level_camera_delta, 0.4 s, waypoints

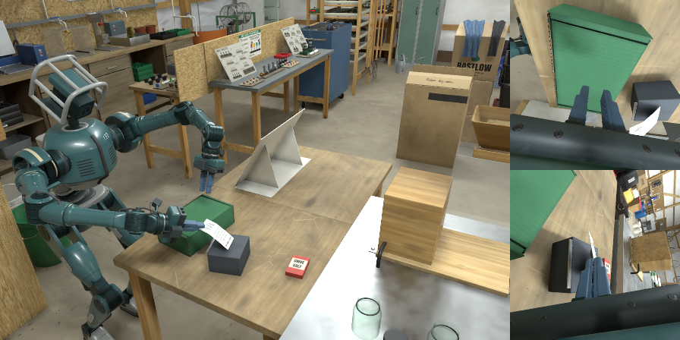R -209 745 1058, 80 42 44, 44 -90 5, 0. L -214 734 1277, -20 93 -29, 81 -1 -59, 20. Base. Camera 1696, -2 46 89, 100 4 0

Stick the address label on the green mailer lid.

R500488500500500499499 L500500500 B500500500
